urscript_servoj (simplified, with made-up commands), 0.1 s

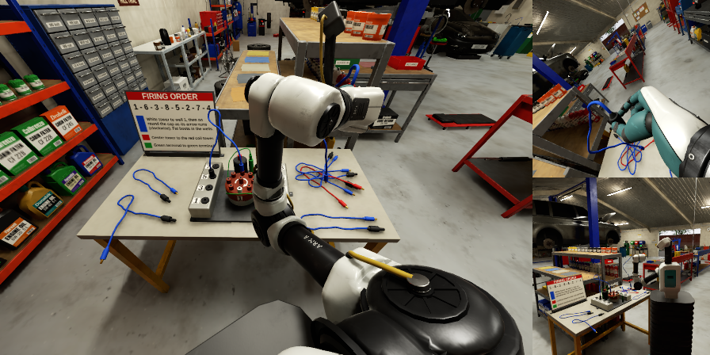R joints 52 2 132 -74 -106 77, 342 -402 502, 76 -56 -31, -59 -80 0, 5, tips 18 34 124, 15 63 124, 7 45 63, -10 43 56, -22 42 51. Torso joints 365. Base. Head -30 42. Camera 77 -45 651, 62 -37 -69, -50 -87 1
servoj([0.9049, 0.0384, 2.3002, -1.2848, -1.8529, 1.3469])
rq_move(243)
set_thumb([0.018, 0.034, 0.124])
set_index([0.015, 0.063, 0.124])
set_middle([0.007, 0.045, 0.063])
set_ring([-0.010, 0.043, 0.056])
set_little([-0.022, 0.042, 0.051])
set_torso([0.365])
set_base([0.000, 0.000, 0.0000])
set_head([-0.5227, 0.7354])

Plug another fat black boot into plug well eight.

servoj([0.9251, 0.0104, 2.3242, -1.3460, -1.8207, 1.3221])
rq_move(255)
set_thumb([0.021, 0.071, 0.104])
set_index([0.024, 0.022, 0.100])
set_little([-0.021, 0.041, 0.051])
set_base([0.000, 0.000, -0.0004])
